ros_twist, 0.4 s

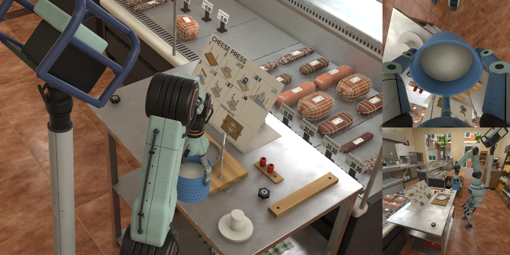R 376 87 210, -1 0 -100, 38 93 -1, 116, tips 0 -67 148, 59 32 147, -56 31 148. Base. Camera -705 -411 1388, 69 32 -65, 46 -89 4

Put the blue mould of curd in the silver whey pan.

twist: {linear: {x: 0.000, y: 0.000, z: 0.000}, angular: {x: 0.00, y: 0.00, z: 0.00}}
gripper: {position: 0.101}
thumb: {thumb_x: 0.000, thumb_y: 0.000, thumb_z: -0.002}
index: {index_x: 0.000, index_y: 0.000, index_z: 0.000}
middle: {middle_x: -0.002, middle_y: 0.003, middle_z: 0.001}
cmd_vel: {linear: {x: 0.094, y: 0.163}, angular: {z: -0.185}}
